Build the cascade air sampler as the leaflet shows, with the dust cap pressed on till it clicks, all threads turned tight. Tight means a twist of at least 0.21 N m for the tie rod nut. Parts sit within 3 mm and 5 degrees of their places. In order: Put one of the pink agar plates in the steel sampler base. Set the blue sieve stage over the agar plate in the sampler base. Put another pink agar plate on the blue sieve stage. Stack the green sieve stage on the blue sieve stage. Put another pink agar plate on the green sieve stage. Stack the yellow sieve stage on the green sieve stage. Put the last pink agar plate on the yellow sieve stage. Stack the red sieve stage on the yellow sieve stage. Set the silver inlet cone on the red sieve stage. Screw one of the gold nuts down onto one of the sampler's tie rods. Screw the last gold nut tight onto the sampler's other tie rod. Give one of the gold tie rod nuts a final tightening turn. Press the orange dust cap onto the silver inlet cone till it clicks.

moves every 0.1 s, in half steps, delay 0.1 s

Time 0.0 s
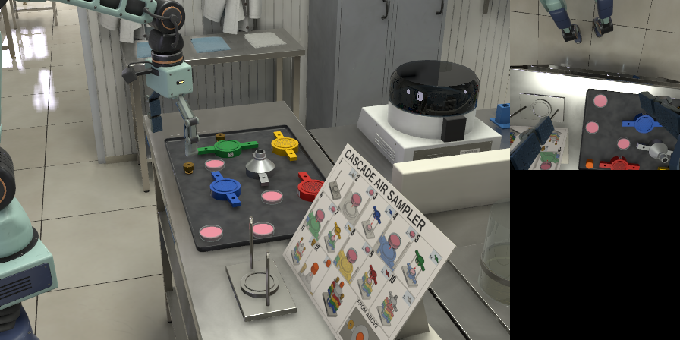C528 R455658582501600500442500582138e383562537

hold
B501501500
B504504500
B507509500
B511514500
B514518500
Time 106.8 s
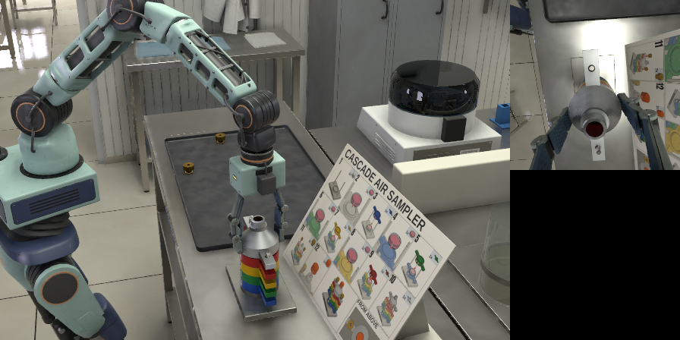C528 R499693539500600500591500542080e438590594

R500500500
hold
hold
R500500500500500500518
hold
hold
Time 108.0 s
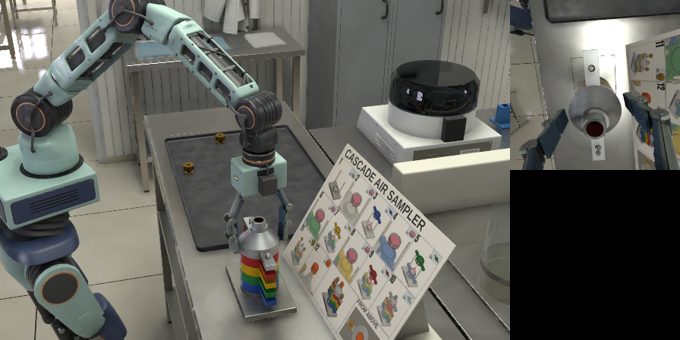C528 R499693539499600500591501542098e439590594

R499430507
R496418522500498500497
R491426552501494502500
R487446581501490502493
R484476596500486500500
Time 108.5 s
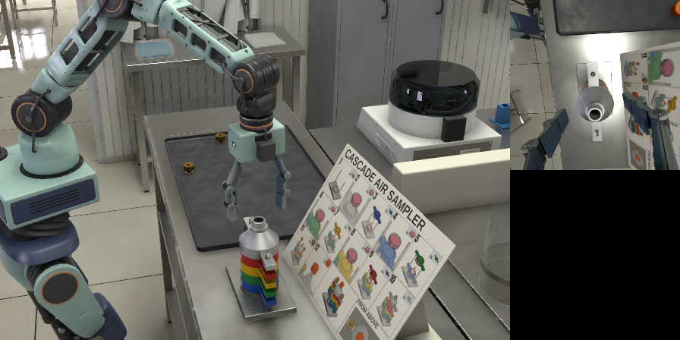C528 R498675545500600500590500544095e432583599

R484496605500484500496
R483508608501484502500
R485514607501484502496
R483518608501484502500
R482520608500484500495
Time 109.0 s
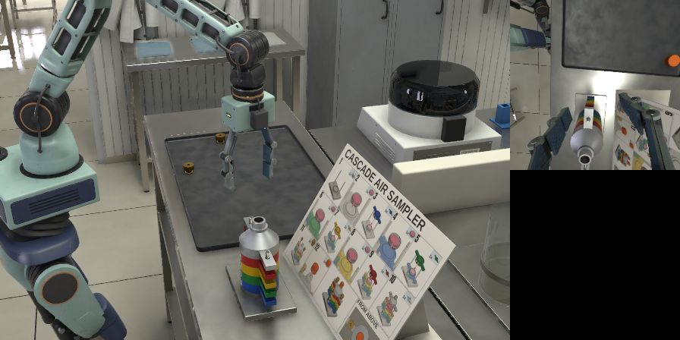C528 R494674573500600500583501556083e421573612

R483522603500484500500
R483522608503484501496
R484522605503484501500
R482522606500484500495
R484522605500484500500
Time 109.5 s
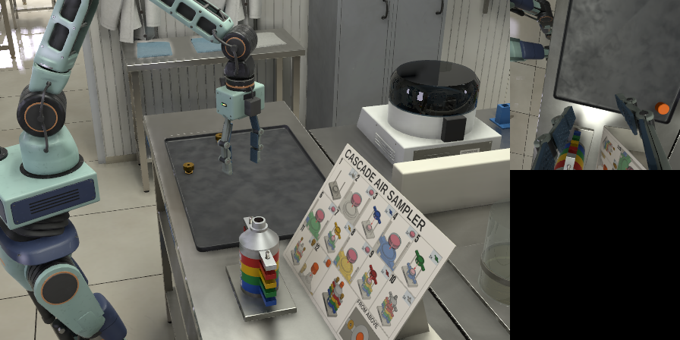C528 R490680603500600500573500568074e414569620

R485522607500484500495
R484522605501484502500
R483522603502484499496
R481522604502484499500
R483522603502486499495
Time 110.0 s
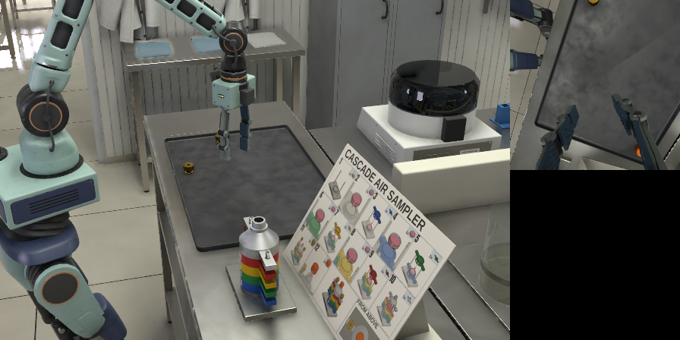C528 R486686632500600499561501579060e411569628

R486522604501486502500
R485522607501484502497
R484522605502484499500
R484522605502484499500
R483522603502484499500
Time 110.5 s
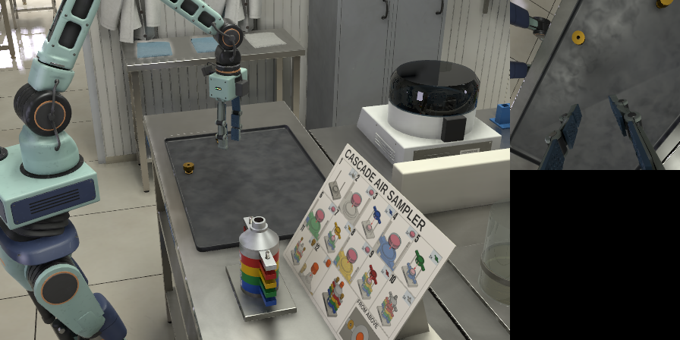C528 R481692662500600499549501587052e413572638

R484522605502484499500
R483522603502484499500
R484522605500484500500
R485522607500484500500
R482524606502484499500
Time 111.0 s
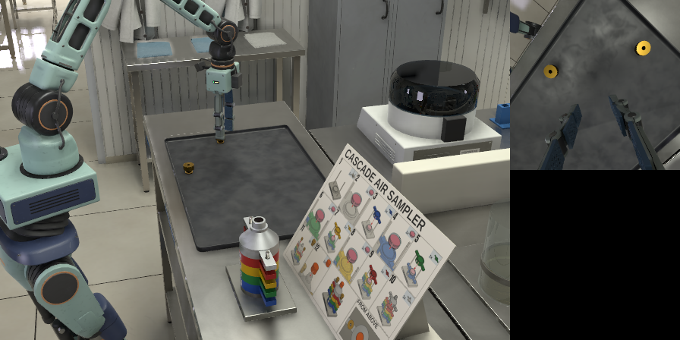C528 R477698691500600499535501594052e416579652

R483524603502484499500
R484526600502484499500
R486536591502486499500
R491542570502488499500
R496540540
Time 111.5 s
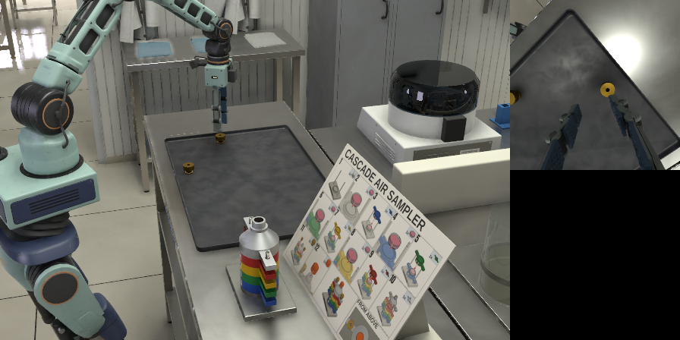C528 R473706719500600499521501598052e418591666

R498534517
hold
R500504500
hold
hold
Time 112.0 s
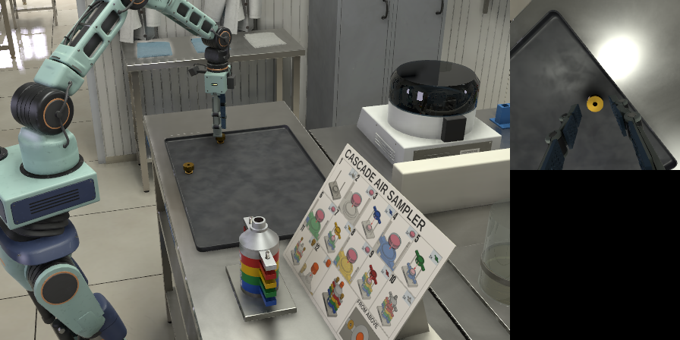C528 R472713724500600500518500598052e420596671

R500510500
R500522500
R500524500
R500518500
R500508500
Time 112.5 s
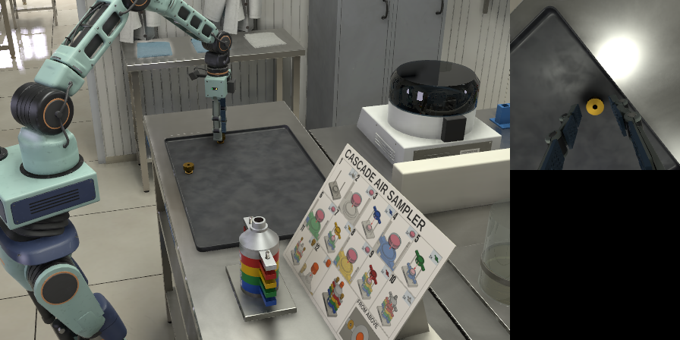C528 R472717724500600500518500598052e421598672

hold
hold
R500500500500500500470
hold
hold
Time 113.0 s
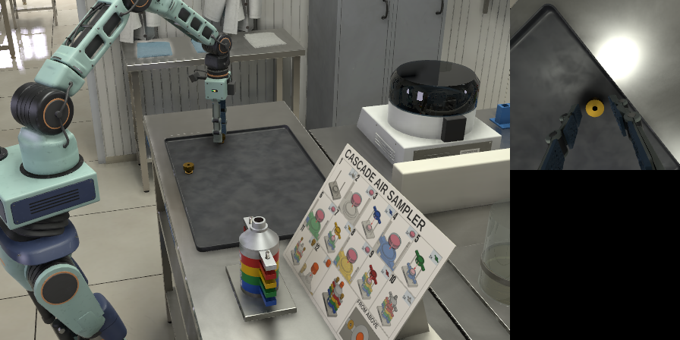C528 R472718724500600500518500598048e421598672

hold
hold
hold
R500498500
R500482500
R501462497500500500490
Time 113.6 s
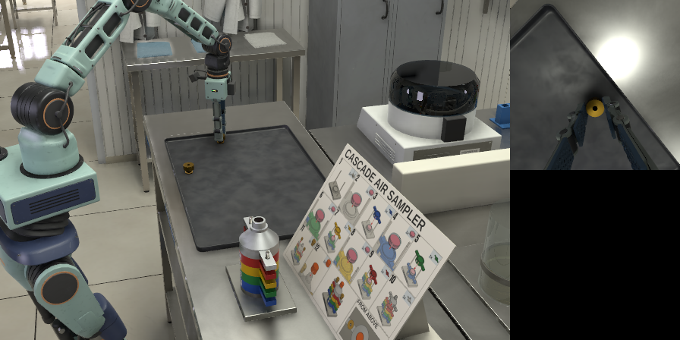C528 R472718724500600500518500598029e421598672

R502438486500498500500
R504426469500494500500
R510434441501488502500
R513450417499484503500
R515466402498482501500
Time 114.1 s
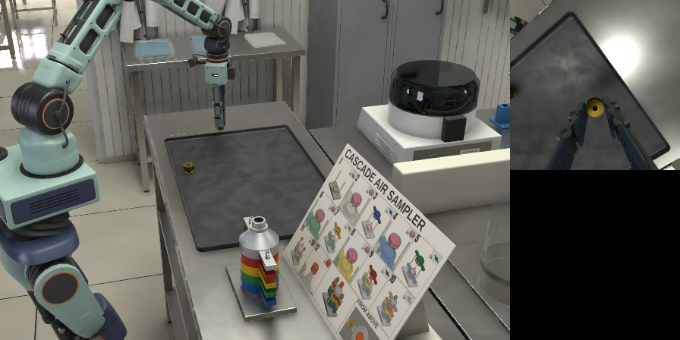C528 R473702717501600500514499599029e418588664

R516474400498482501500
R517478397500482500500
R517480397500482500500
R516478400498482501500
R518478399498482501500
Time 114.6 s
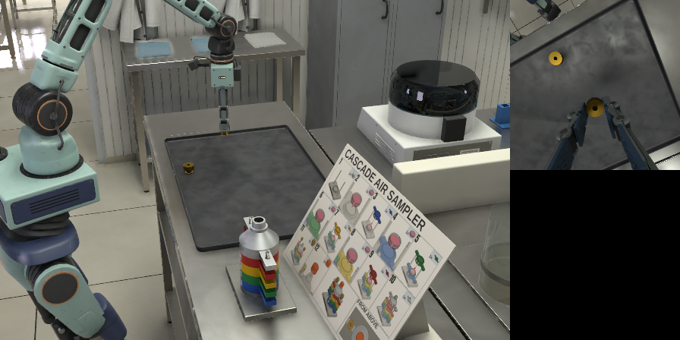C528 R477695689500600501496499600029e416577647

R517478397498482501500
R517478397498482501500
R515478398498482501500
R516478400500482500500
R517478397500482500500
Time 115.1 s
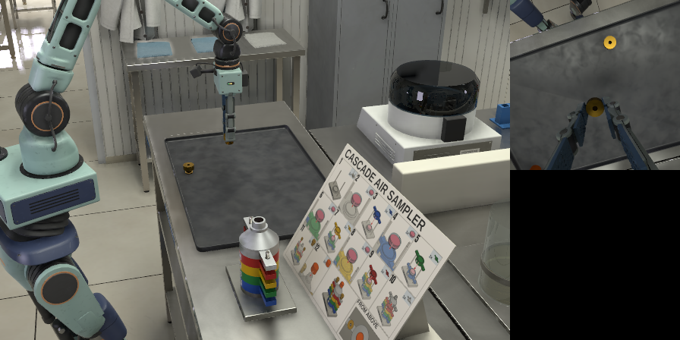C528 R482689661500600500479500598029e413571633

R517478397498484501500
R518478399497482499500
R518478399499482498500
R515478398500482500500
R517478397500482500500
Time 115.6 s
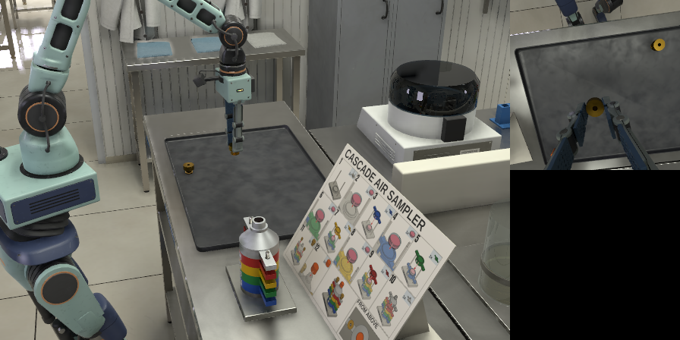C528 R486683632500600500463500593029e410568622

R518478399500482500500
R517478397498482501500
R518480399497482499500
R518480399499482498500
R518478399500482500500
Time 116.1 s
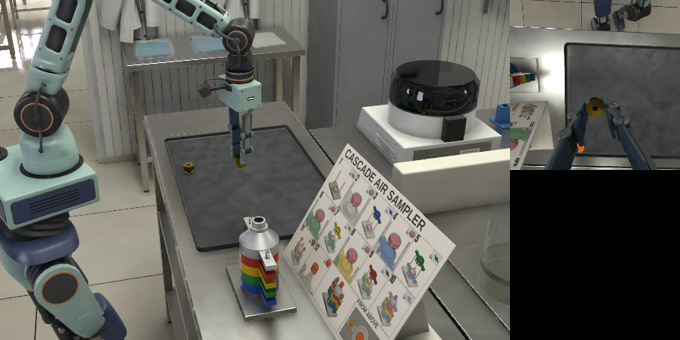C528 R490677604500600500447500585029e412568614

R517478397500482500500
R518478399499482498500
R518480399499484498500
R518480399498488501500
R517486401498492501500
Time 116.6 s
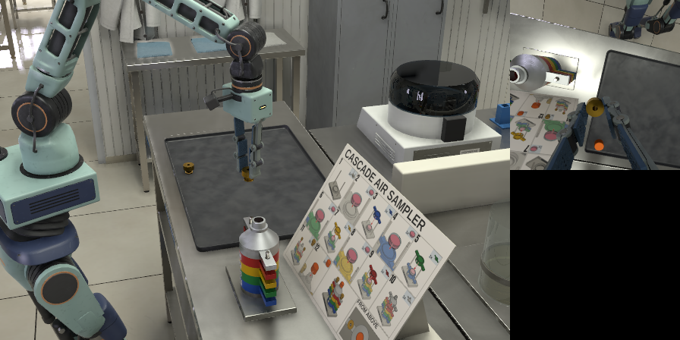C528 R495671576500600501434500575029e417572605

R512510422
R507534452499498498500
R504540478
R503530492
R500516500
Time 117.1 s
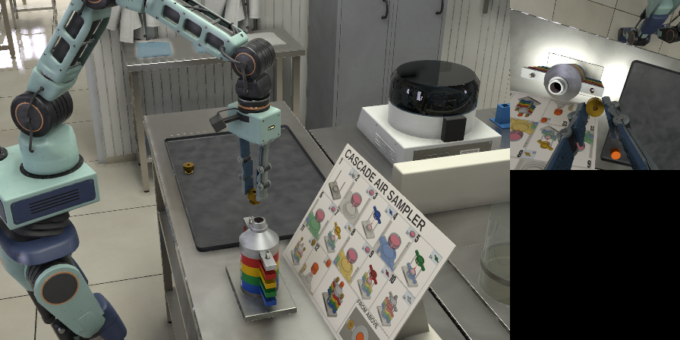C528 R498675558500600500430500572029e424577597

hold
hold
hold
R495506494
R489512488
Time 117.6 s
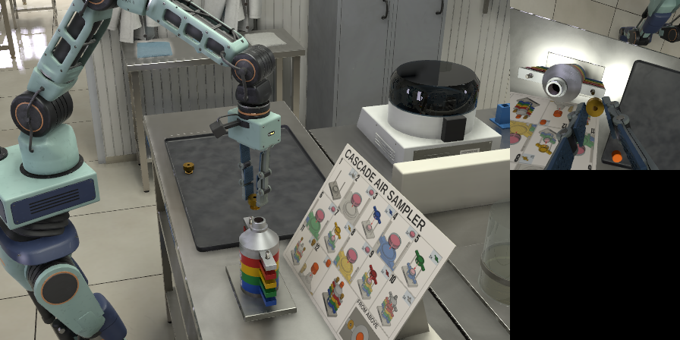C528 R498677558500600500430500572029e424577597

R486516487
R492516493
R496510497
hold
hold
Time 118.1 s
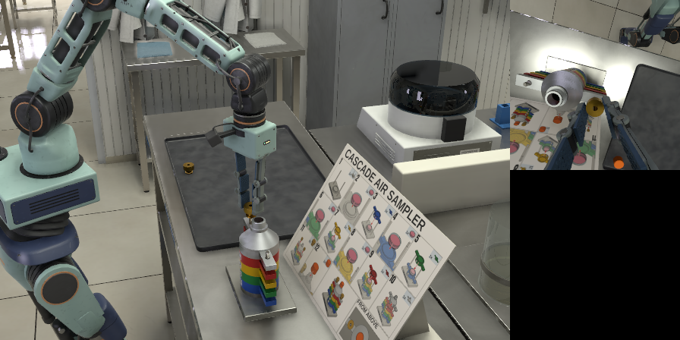C528 R495681555500600500430500572029e424578596

hold
R500502500
R500506500
R500510500
R500510500e500502491
R500510500
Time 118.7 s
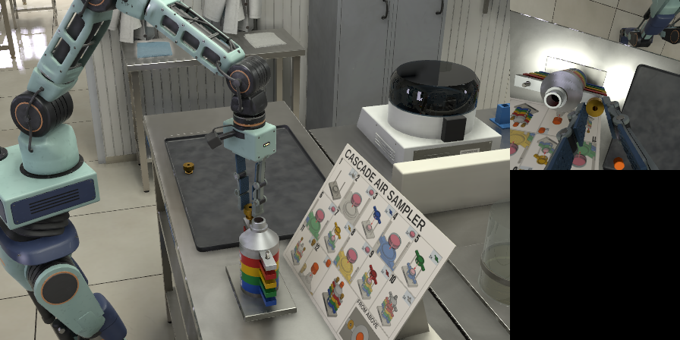C528 R495682555500600500430500572029e425578596

R500510500
R501510502
hold
R500500500
hold
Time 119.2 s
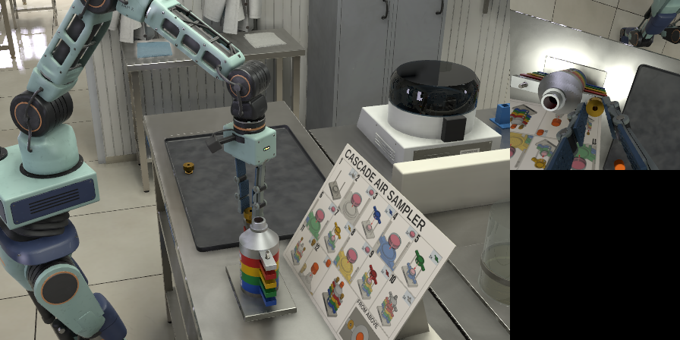C528 R495684555500600500431500572029e425578594

hold
hold
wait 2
R500500500500544500500
R500500500500586500500
R500500500500600500500
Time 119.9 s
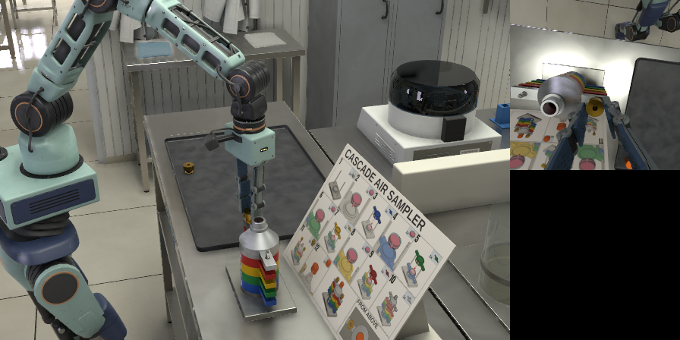C528 R495684555500600500449500586029e425578595

R502500499501600502500
R502500499501602502500
R502500499498602501500
R502500499498604501500
R502500499500602500500
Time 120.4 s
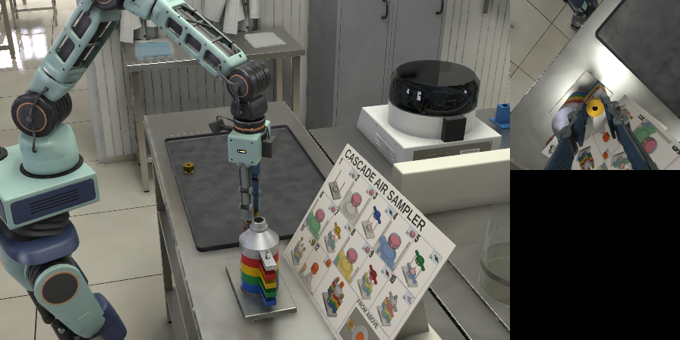C528 R495684555500600500542500591029e428579601

R502500499500602500500
R502500499498604501500
R502500499498600501500
R502500499498602501500
R502500499498602501500
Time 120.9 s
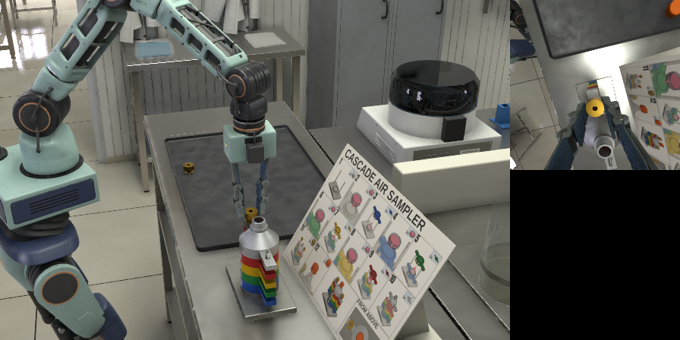C528 R495684555500600500599500517029e432581606

R502500499499602503500
R502500499499602503500
R502500499498602501500
R500500500498604501500
R502500499500602500500
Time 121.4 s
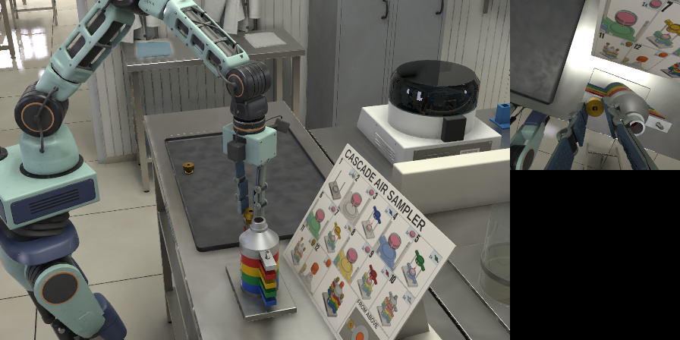C528 R495684555500600500569500428029e435584613

R502500499500602500500
R502500499501602502500
R502500499501602502500
R502500499501594502510
R502500499500560500500
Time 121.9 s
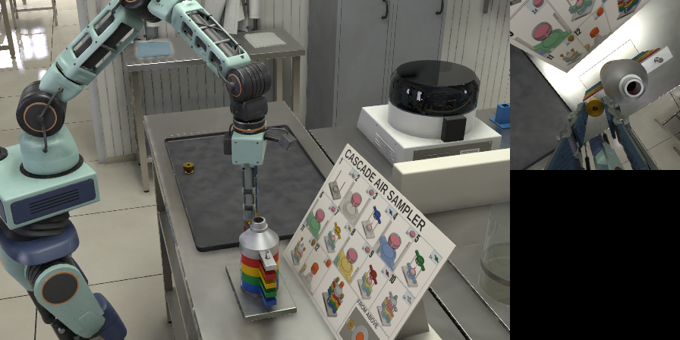C528 R495684555500600500480500402029e440588619

hold
hold
R498502501501492502500
R498502501500456500500
R500500500500416500500
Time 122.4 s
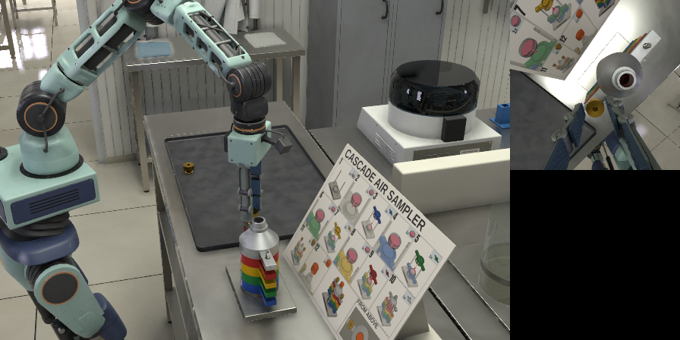C528 R495684555500600500469500405039e441590620

R499498498500398500500
R500500500499398498500e485484483
R498500501499396498500
R501500502500396500500
R500500500502398499500
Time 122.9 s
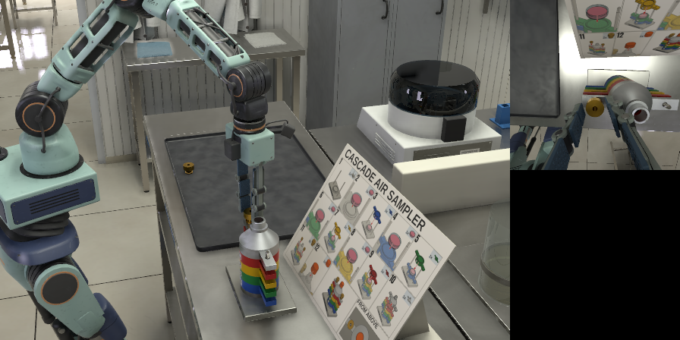C528 R495684555500600500560500420039e437585615

R500500500502398499500
R500500500500396500500
R500498500499396498500
R500500500502396499500
R500500500502398499500
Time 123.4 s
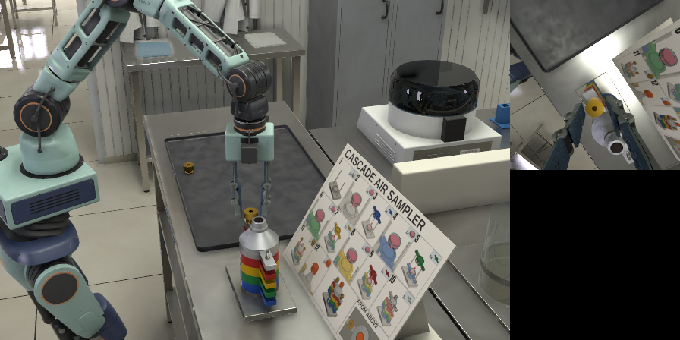C528 R495684555500600500600500506039e433582609

R500500500500398500500
R500500500500396500500
R500500500502398499500
R500500500502396499500
R500500500499396498500
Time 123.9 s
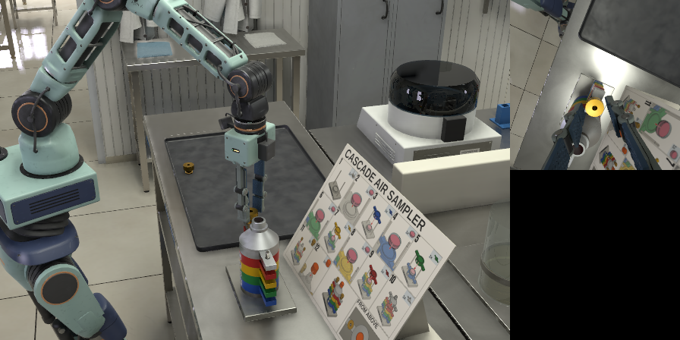C528 R495684555500600500551500586039e429580602

R500500500499396498500
R500498500500398500500
R500500500500398500500
R500500500502396499500
R498500501502398499500
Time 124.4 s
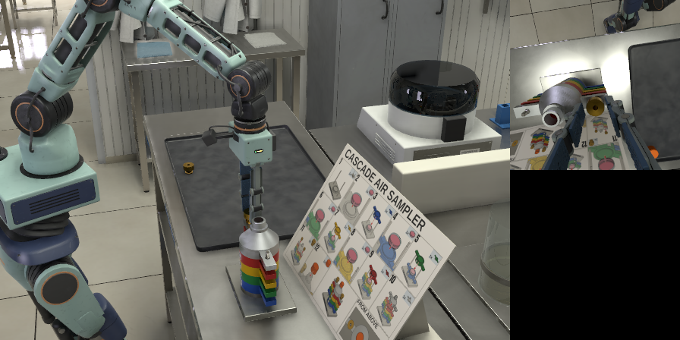C528 R495684555500600500456500590039e426578597

R500500500500396500500
R500500500500398500500
R500500500500396500500
R500500500500404500500
R500500500502442499500
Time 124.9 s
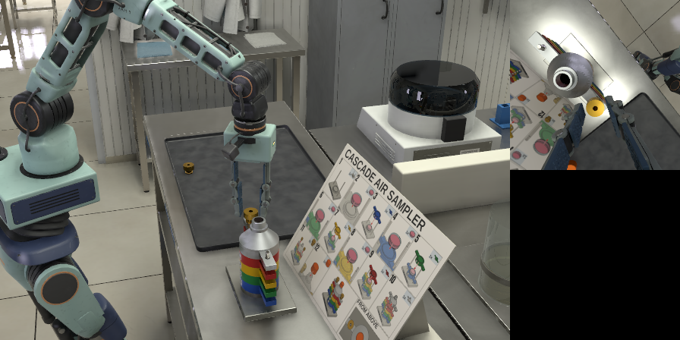C528 R495684555500600500401500513039e423578591

R500500500502480499500
hold
R500500500500502500483
hold
hold
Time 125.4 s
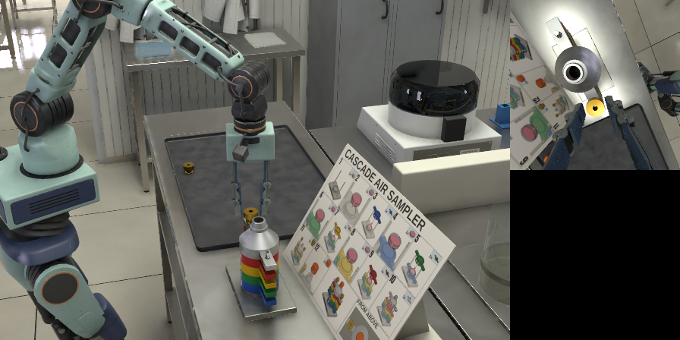C528 R495684555500600500400500496034e422578589

hold
hold
hold
R500500500500500500490
hold
hold
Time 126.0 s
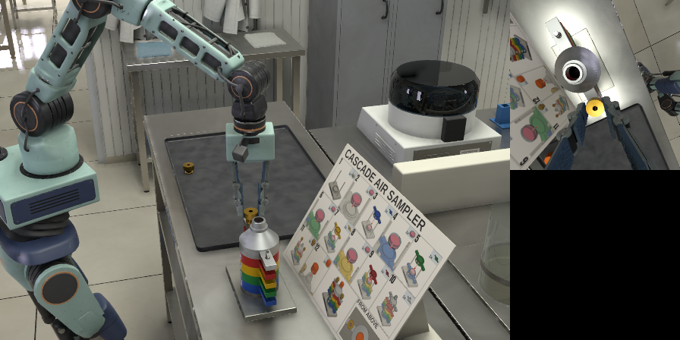C528 R495684555500600500400500496029e422578589

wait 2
R500500500500544500500
R500500500498588501500
R501500502498602501500
R500500500500602500500
R500500500500604500500
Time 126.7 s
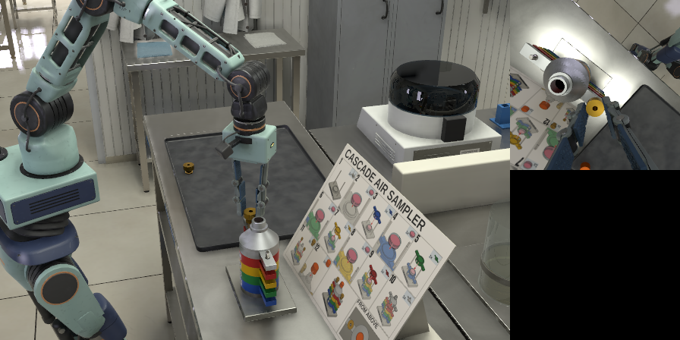C528 R495684555500600500412500547029e424578592

R500500500499602503500
R502500499499602503500
R502500499500602500500
R502500499500606500500
R502502499500606500500
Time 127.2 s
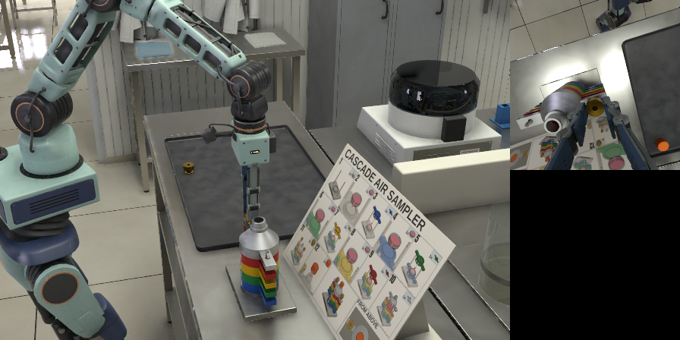C528 R495684555500600500489500599029e427579598

R502502499500602500500
R502502499500602500500
R502502499498604501500
R502502499498602501500
R502502499500606500500
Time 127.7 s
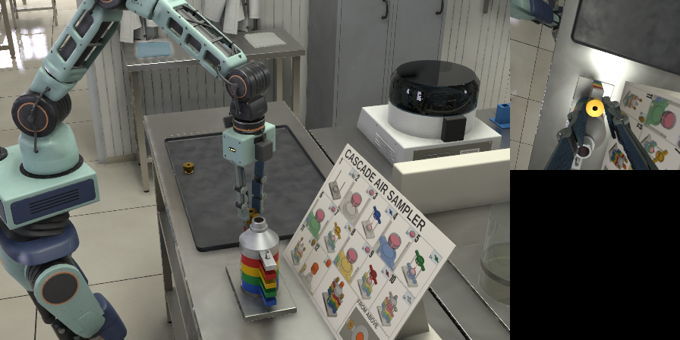C528 R495684555500600500577500564029e430580604

R502502499501604502500
R502502499499604503500
R502502499499604503500
R502502499498606501500
R502502499498604501500
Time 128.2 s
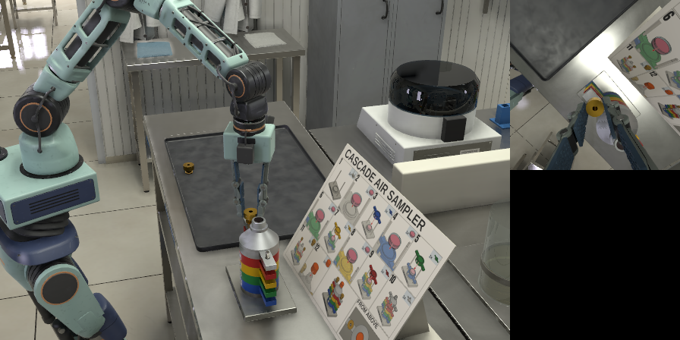C528 R495684555500600500596500471029e434582610

R502502499501602502500
R501502497501602502500e521520527
R499502498501602502500
R500502500499604503500
R500502500499604503500
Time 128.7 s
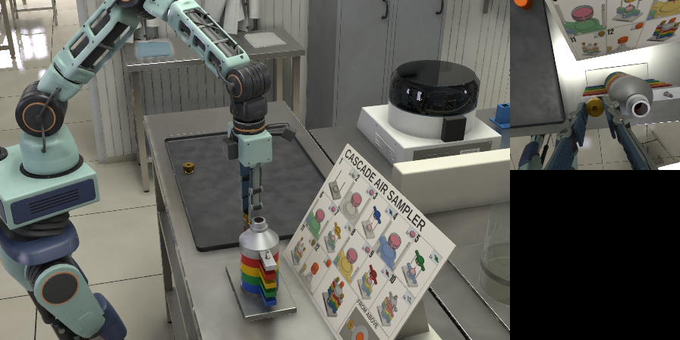C528 R495684555500600500528500404029e438587617

R500502500500596500510
R500502500500558500500
hold
R502500499498502501500
R500498500500494500500
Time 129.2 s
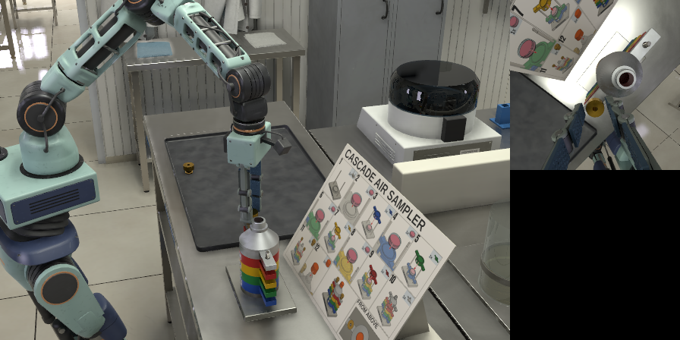C528 R495684555500600500464500407039e442590621

R500500500500456500500
R499500498500416500500
R500500500500400500500
R500500500500398500500
R498500501500398500500
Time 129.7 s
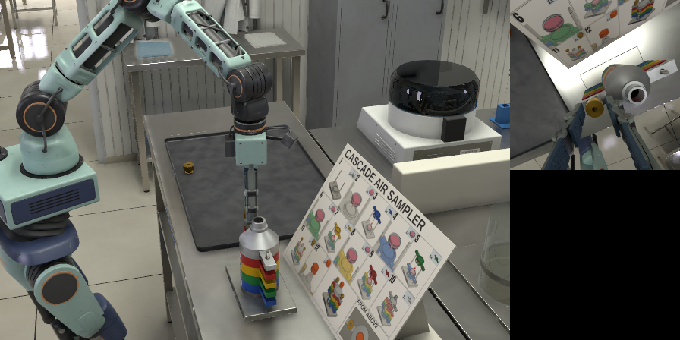C528 R495684555500600500515500401039e439587618

R500500500501396497500
R500500500502398499500
R500498500500396500500
R500500500500396500500
R498500501502396499500
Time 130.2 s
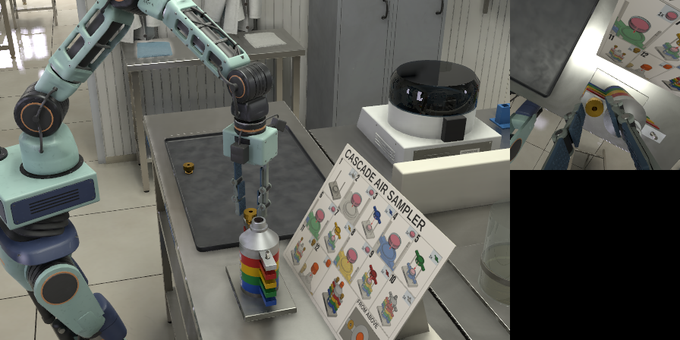C528 R495684555500600500590500457039e435583611

R500500500502394499500
R500500500499396498500
R500500500499398498500
R500498500502398499500
R502498499502398499500
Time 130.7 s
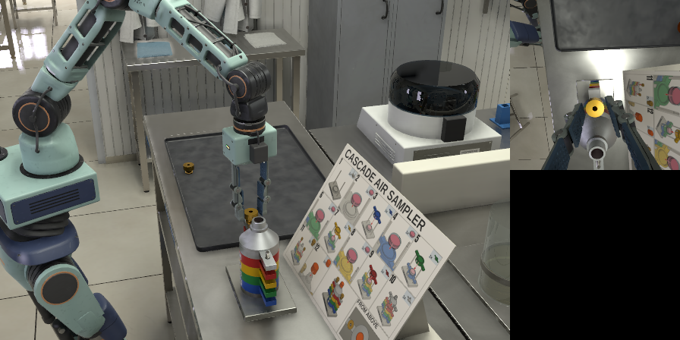C528 R495684555500600500585500553039e430580605

R500500500500398500500
R500500500500398500500
R500500500500396500500
R500500500500398500500
R498500501500398500500
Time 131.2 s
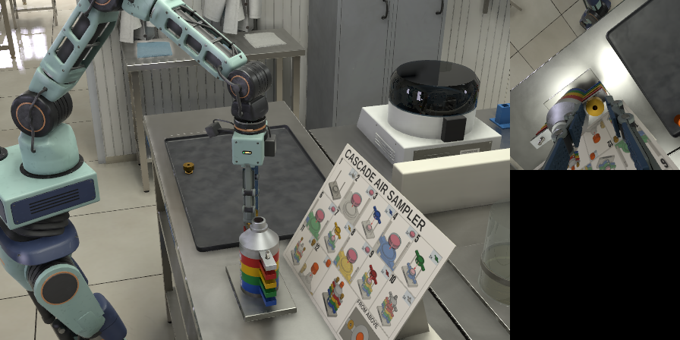C528 R496684555500600500503500600039e427579598

R500500500502396499500
R500500500502398499500
R500500500502396499500
R498500501500396500500
R500500500499396498500
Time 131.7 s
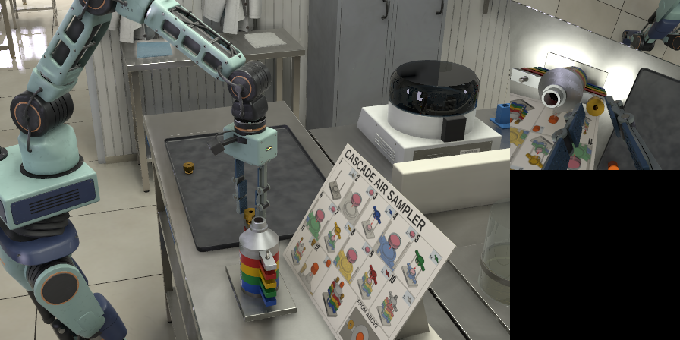C528 R495684555500600500419500559039e424578593

R500500500501404497500
R500500500500442500500
R500500500500480500500
hold
R500500500500500500483
